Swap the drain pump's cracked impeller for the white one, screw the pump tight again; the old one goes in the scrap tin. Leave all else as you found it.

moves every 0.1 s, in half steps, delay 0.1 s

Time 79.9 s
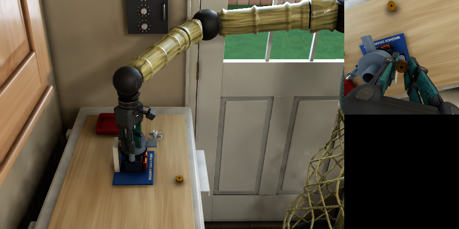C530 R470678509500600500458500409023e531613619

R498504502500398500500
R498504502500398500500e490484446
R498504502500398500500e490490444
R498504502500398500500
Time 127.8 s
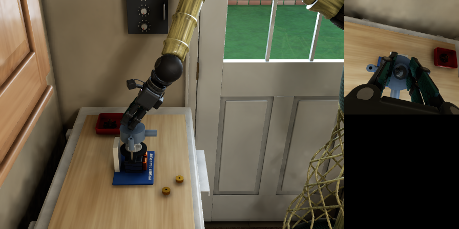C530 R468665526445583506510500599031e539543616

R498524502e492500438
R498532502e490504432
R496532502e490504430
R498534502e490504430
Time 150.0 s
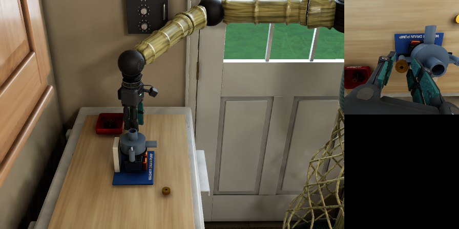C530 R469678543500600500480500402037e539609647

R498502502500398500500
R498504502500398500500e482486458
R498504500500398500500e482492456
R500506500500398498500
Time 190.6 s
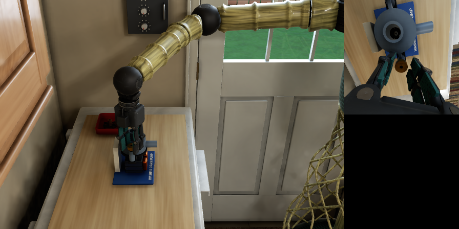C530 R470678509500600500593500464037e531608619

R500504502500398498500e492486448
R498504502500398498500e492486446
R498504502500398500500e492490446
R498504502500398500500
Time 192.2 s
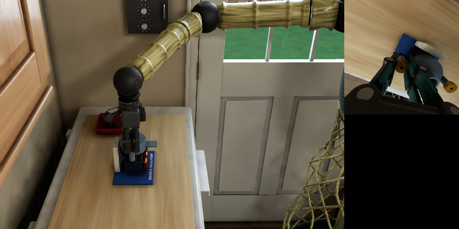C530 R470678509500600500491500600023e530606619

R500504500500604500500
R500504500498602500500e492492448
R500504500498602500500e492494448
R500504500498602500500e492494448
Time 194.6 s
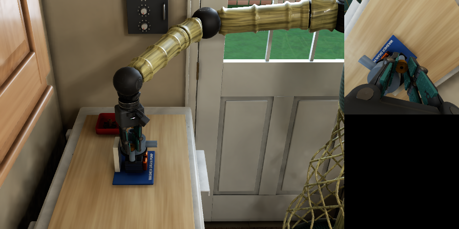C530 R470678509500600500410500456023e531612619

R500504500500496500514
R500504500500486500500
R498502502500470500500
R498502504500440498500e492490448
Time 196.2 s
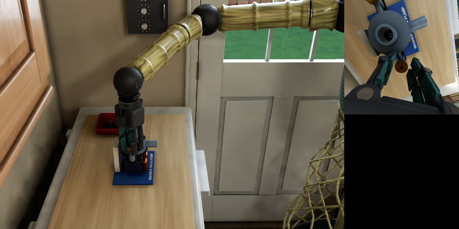C530 R470678509500600500585500448037e531608619

R500504502500398498500
R498504502500398500500e490482446
R498504500500398500500e490490442
R500504502500398500500
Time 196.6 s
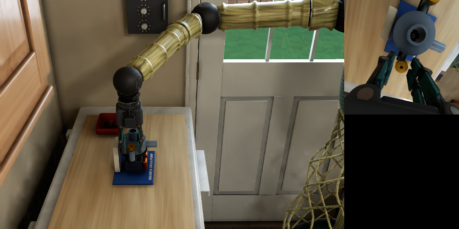C530 R470678509500600500598500520037e531607619

R500502502500398500500e490484446
R498502502500398500500e492488448
R498504500500398500500e492492446
R498504500500398500500
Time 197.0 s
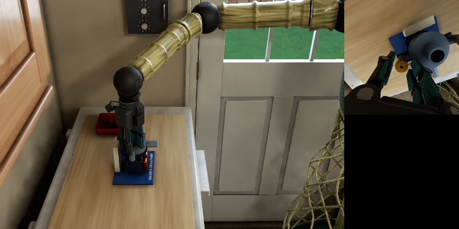C530 R470678509500600500557500582037e530607619

R500506502500398500500e490488444
R498502502500398500500
R498502502500402500481e490488444
R498502502500442500500
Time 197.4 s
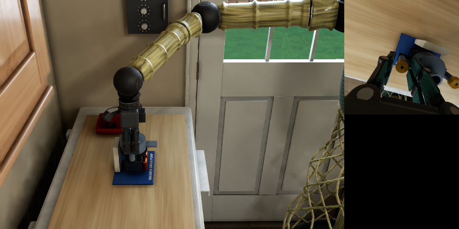C530 R470678509500600500485500599037e530606619

R500504502500496498500
R498502500500548498500e492494442
R500502500500582500500
R500502500500600500500e494492450
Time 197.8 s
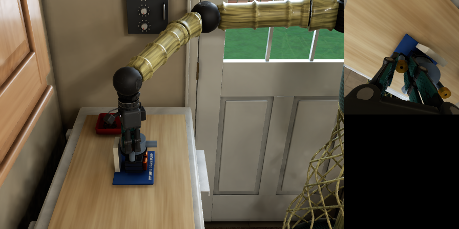C530 R470678509500600500474500597024e530606619

R500504500500604500500
R500504500498602500500e492496448
R500504500498602500500
R500504500500602500500e492494446
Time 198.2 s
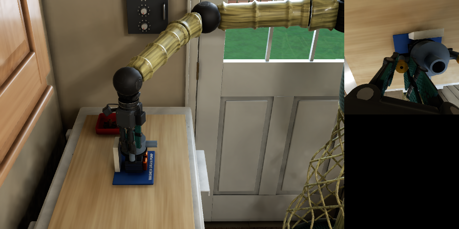C530 R470678509500600500547500588024e530607619

R500504500500602500500e492500444
R500504500498602500500
R500504500498602500500e492494448
R500504500500602500500
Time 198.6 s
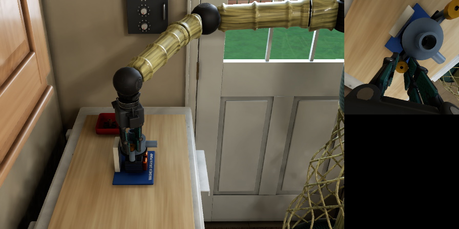C530 R470679509500600500595500532024e531607619

R500504500500602500500e492494446
R500504500498602500500e492498448
R500504500498602500500e492496448
R500504500498602500500e492494448
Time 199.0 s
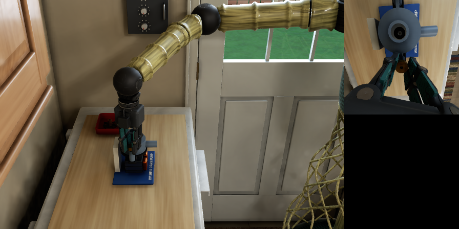C530 R470679509500600500591500458024e531608619

R500504500498602500500e492496448
R500504500498602500500e492496448
R500504500498602498500e492498446
R500504500498602498500e492498446
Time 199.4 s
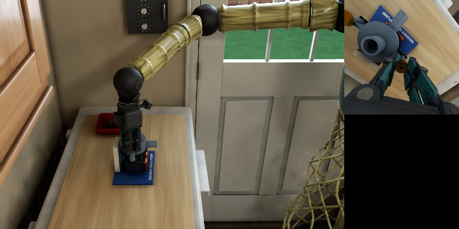C530 R470679509500600500536500407024e531609619

R500504500498602500500e492496448
R500504500498602500500e492496448
R500504500498602500500e492496448
R500504500498602500500e492496448
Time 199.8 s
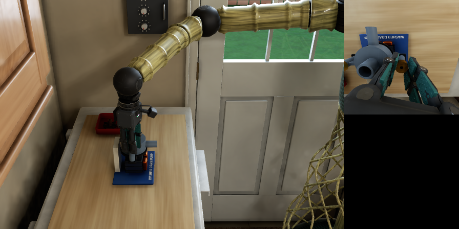C530 R470679509500600500462500407024e531610619

R500504500498602500500e492498448
R500504500498576500500
R500504500498534500500
hold
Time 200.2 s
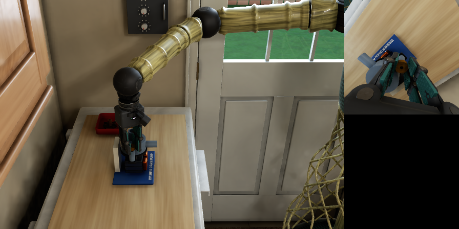C530 R470679509500600500412500453024e531611619

hold
R500502500500486500513
R500502500500470500500e492494446
R498502502500440500500
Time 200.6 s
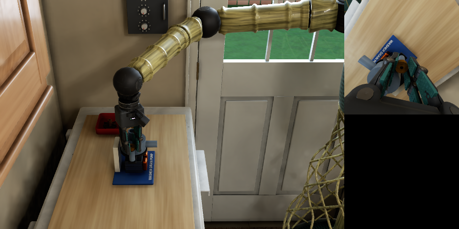C530 R470679509500600500412500453027e531611619

R498506504500412498500e492488448
R498502502500400500500
R500504502500398500500e490490446
R498502502500398500500
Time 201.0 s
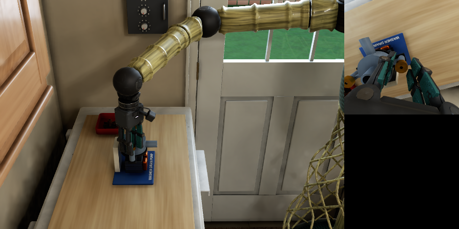C530 R470679509500600500452500412037e531610619

R500504502500398498500e492488448
R498502502500398498500
R498504500500398500500e490486444
R498502500500398500500e492486448
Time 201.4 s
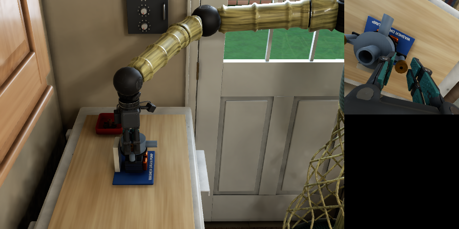C530 R470679509500600500525500403037e531609619

R500504502500398500500e492492448
R498502502500398500500
R498504502500398500500e490482446
R498504502500398500500e490486446
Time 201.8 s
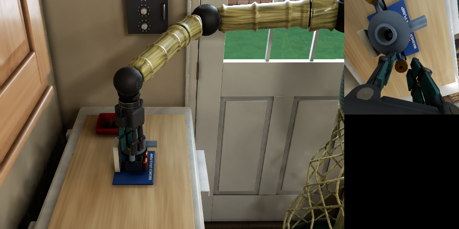C530 R470678509500600500585500447037e531608619

R500504502500398498500e492492446
R500502502500398498500
R500504502500398500500e490488444
R498504500500398500500
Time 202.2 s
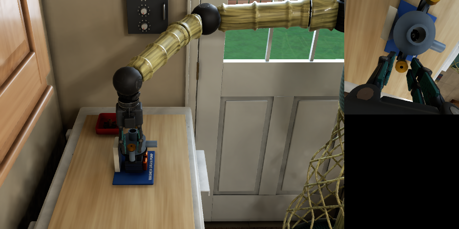C530 R470678509501600500598500520037e531607619

R498506502500398500500e490488444
R498502502500398500500e492490448
R500504502500398500500
R498502502500398500500e490484444
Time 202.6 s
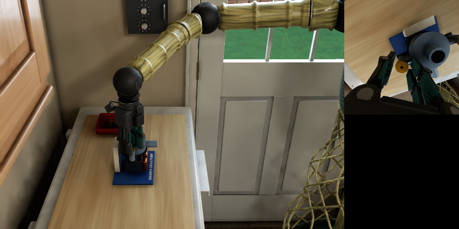C530 R470679509500600500557500582037e530607619

R498504500500398500500e492488446
R500504500500398500500e492488448
R498504502500400500481e492488448
R498502502500442500500
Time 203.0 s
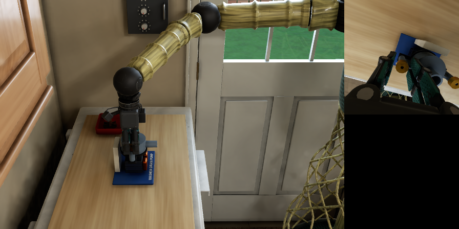C530 R470679509500600500485500599037e530606619

R498502502500496498500
R500502500500548498500e492492444
R500502500500584500500
R500504500498600500500e492492448
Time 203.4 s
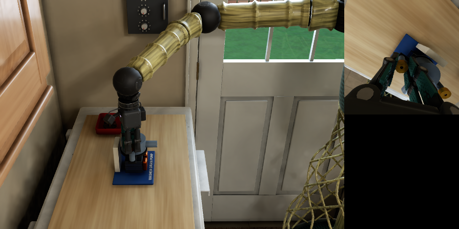C530 R470679509500600500474500597024e530606619

R500504500498602500500e492496448
R500504500500602500500e492494446
R500504500500602500500e492492446
R500504500498602500500e492494448
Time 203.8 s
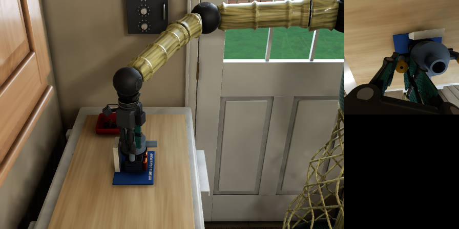C530 R470679509500600500547500588024e530607619

R500504500498602500500e492496448
R500504500498602500500
R500504500500602500500e492492446
R500504500500602500500e492500444
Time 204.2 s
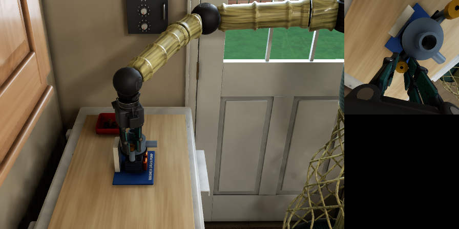C530 R470679509500600500595500531024e530607619

R500504500498602500500
R500504500498602500500e492494448
R500504500500602500500e492496446
R500504500500602500500e492496446
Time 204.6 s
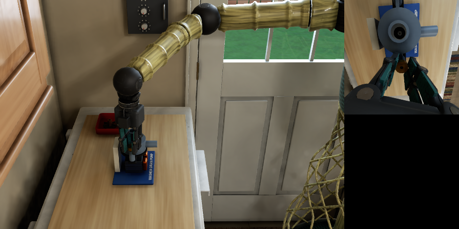C530 R470679509500600500591500458024e531608619

R500504500500602500500e492494446
R500504500498602500500e492496448
R500504500498602500500
R500504500498602500500e492496448
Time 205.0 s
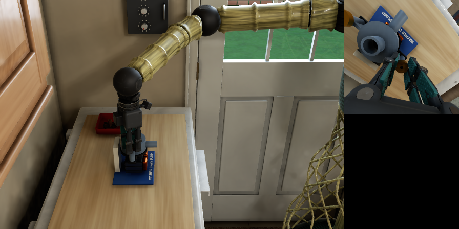C530 R470679509500600500536500407024e531609619

R500504500498602500500
R500504500498602500500e492496448
R500504500498602500500e492502446
R500504500498602500500
